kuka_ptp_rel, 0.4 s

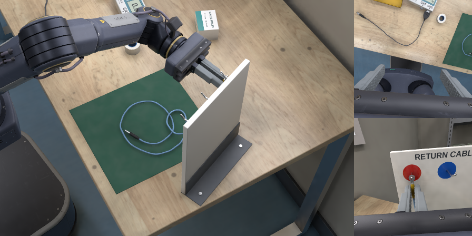R joints 35 32 27 96 -125 84 121, 515 -565 228, 22 -97 -13, -98 -22 1, 6. L joints -52 33 -2 60 -12 103 49, 372 -69 353, 0 0 -100, 0 -100 0, 110. Torso joints 493. Camera -60 -1109 1271, 35 42 -84, 78 -63 1

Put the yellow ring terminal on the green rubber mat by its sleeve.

R: PTP_REL {A1 0.85, A2 -4.38, A3 4.17, A4 -2.80, A5 14.19, A6 -5.45, A7 -9.67}
R: GRIP(0.0)
L: PTP_REL {A1 0.01, A2 0.05, A3 0.00, A4 -0.05, A5 0.00, A6 0.02, A7 -0.01}
